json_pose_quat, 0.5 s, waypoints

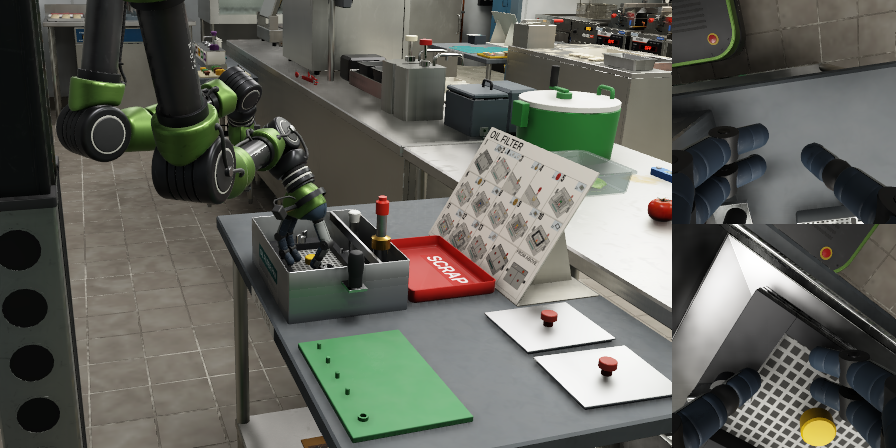R 373 91 86, 0 -1 -100, -64 77 -1, 32, tips 0 -24 145, 12 25 147, -12 25 146. L 318 413 154, 0 0 -100, 24 97 1, 22, tips 0 20 146, 12 -19 146, -12 -19 146. Base. Camera -11 -1246 650, 30 89 -33, 95 -31 2
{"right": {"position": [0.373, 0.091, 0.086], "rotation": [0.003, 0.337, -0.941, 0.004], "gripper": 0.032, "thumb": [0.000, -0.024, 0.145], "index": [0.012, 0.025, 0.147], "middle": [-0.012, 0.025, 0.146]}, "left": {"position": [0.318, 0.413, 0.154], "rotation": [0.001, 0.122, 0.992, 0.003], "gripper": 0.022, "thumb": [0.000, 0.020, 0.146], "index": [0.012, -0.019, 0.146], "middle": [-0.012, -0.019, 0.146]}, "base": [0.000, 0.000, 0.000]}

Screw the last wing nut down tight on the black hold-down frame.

{"right": {"position": [0.376, 0.067, 0.149], "rotation": [0.001, 0.350, -0.937, 0.002], "gripper": 0.035, "thumb": [0.000, -0.027, 0.145], "index": [0.012, 0.026, 0.147], "middle": [-0.012, 0.027, 0.146]}, "left": {"position": [0.449, 0.435, 0.109], "rotation": [-0.001, 0.011, 1.000, 0.000], "middle": [-0.012, -0.020, 0.146]}, "base": [0.000, 0.001, 0.001]}
